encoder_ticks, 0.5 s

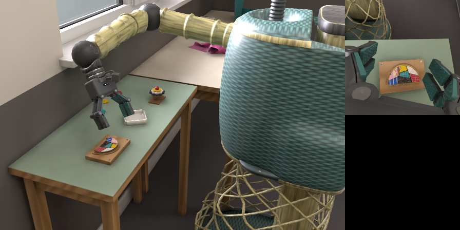R joints 96 7 88 100 127 77 -73, 482 270 118, -51 17 -84, 32 95 0, 97. Torso joints 523. Camera -25 1136 680, 30 -82 -48, -94 -35 2
3146,2131,3050,3190,3495,2920,1220,97,523

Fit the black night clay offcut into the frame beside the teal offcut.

3179,2147,3071,3238,3525,2916,1256,112,523
